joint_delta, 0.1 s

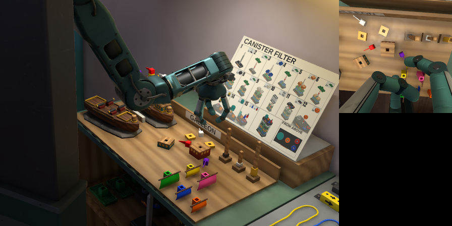R joints 39 22 83 41 -86 108, 497 -229 978, 13 -3 -99, -81 -58 -9, 39, tips 0 30 107, 24 14 152, -23 13 152. Torso joints 835. Base. Camera -795 -590 1705, 82 32 -48, 39 -92 6

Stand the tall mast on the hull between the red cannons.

R548528474451566633501t500500499i500500500m500500500 B500500500
